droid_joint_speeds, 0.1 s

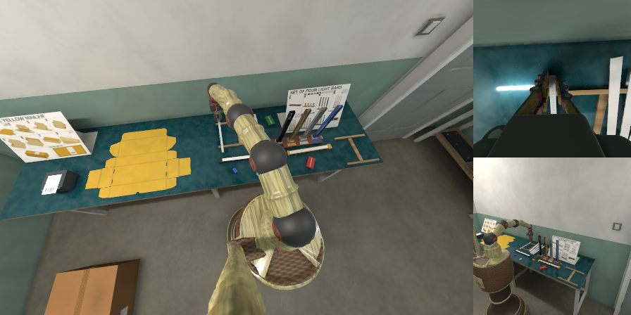R joints -14 67 24 28 -1 57 14, 834 200 769, 5 0 -100, 0 -100 0, 14. Torso joints 253. Base. Head -9 64. Camera 43 185 1722, 42 -7 -90, -15 -99 0

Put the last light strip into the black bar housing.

[0.00, -0.12, 0.04, 0.07, 0.00, 0.01, 0.00, 0.94, 0.000, 0.000, 0.000, 0.00, 0.00, 0.00]
